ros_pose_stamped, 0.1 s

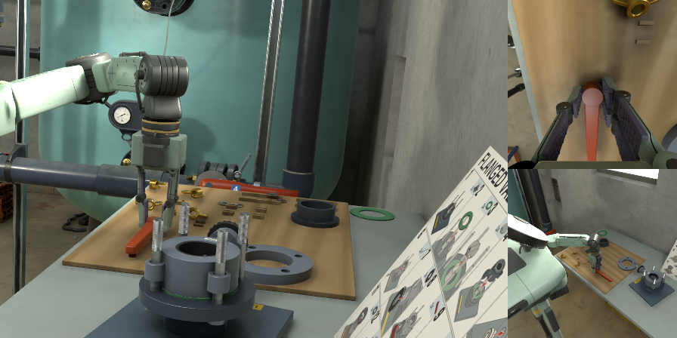R 565 52 37, 0 0 -100, 100 0 0, 28. Base. Camera 836 -1078 376, -9 97 -20, 99 11 8
pose: {position: {x: 0.5648, y: 0.0521, z: 0.0366}, orientation: {x: -0.706, y: -0.708, z: -0.001, w: 0.000}}
gripper: {position: 0.0281}
base: {forward: 0.0000, left: 0.0000, turn_left: 0.000}

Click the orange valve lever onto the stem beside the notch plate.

pose: {position: {x: 0.5648, y: 0.0521, z: 0.0466}, orientation: {x: -0.706, y: -0.708, z: -0.001, w: 0.000}}
gripper: {position: 0.0200}
